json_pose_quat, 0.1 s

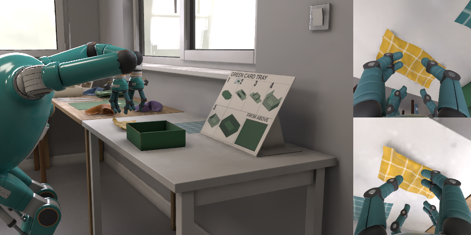R 471 -8 82, 4 2 -100, -47 88 0, 37, tips 0 -28 145, 12 27 147, -12 27 146. L 558 48 81, 0 -1 -100, 46 -89 1, 38, tips 0 28 146, 12 -27 147, -12 -27 147. Base. Camera 26 -1835 365, 36 92 -17, 93 -37 -1
{"right": {"position": [0.471, -0.008, 0.082], "rotation": [0.023, -0.244, 0.970, 0.004], "gripper": 0.037, "thumb": [0.000, -0.028, 0.145], "index": [0.012, 0.027, 0.147], "middle": [-0.012, 0.027, 0.146]}, "left": {"position": [0.558, 0.048, 0.081], "rotation": [0.004, 0.971, 0.239, -0.003], "gripper": 0.038, "thumb": [0.000, 0.028, 0.146], "index": [0.012, -0.027, 0.147], "middle": [-0.012, -0.027, 0.147]}, "base": [0.000, 0.000, 0.000]}

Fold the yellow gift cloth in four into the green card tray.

{"right": {"position": [0.471, 0.001, 0.075], "rotation": [0.026, -0.179, 0.984, 0.007], "gripper": 0.038, "thumb": [0.000, -0.028, 0.146], "index": [0.012, 0.027, 0.146]}, "left": {"position": [0.558, 0.040, 0.074], "rotation": [0.003, 0.985, 0.175, -0.003]}}
